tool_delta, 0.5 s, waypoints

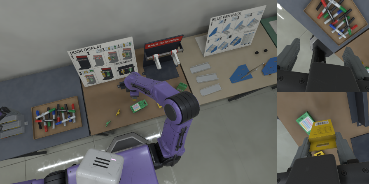R -24 927 284, -1 100 0, -9 0 100, 52. L -618 738 85, 0 100 0, 63 0 77, 94. Base. Camera 1919, 0 95 30, 100 0 0

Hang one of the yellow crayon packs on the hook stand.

R363554491500499611490 L500500500 B500500500
